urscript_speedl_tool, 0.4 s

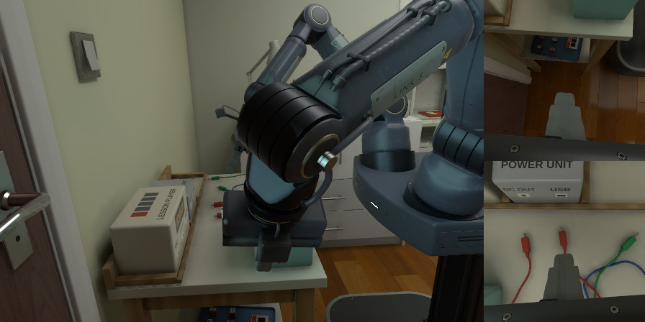R -50 311 870, -42 91 -5, -12 0 99, 0. L 16 264 363, -9 90 43, 100 9 3, 0. Base. Camera 1176, -2 31 95, 100 5 0

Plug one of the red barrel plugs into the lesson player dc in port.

speedl(in_tool([-0.001, 0.005, 0.001, 0.00, 0.00, 0.00]), a=5) # right
rq_move(254) # right
speedl(in_tool([0.006, -0.001, 0.000, 0.00, 0.00, 0.00]), a=5) # left
rq_move(255) # left
set_base([-0.008, 0.050, 0.000])
